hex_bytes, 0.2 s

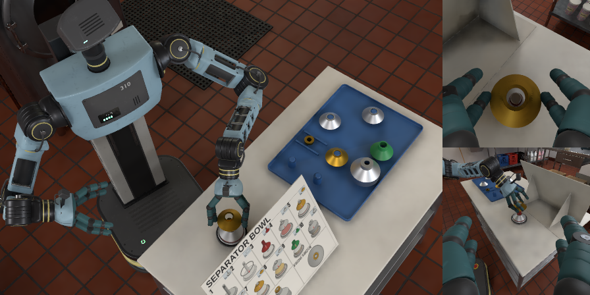R -440 1325 710, 91 37 20, 23 -3 -97, 112, tips 19 -66 131, 19 66 131, -19 66 131, -19 -66 131. L -116 1510 751, -7 71 -70, -99 0 10, 86, tips 19 51 131, 19 -51 131, -19 -44 132, -19 43 132. Base. Camera 1627, -8 83 56, 100 9 0

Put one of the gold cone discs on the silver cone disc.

8008008008008008000008008008008008008008008008008008008007598068AF80080080039C800800800800800800800800800800800800800800800
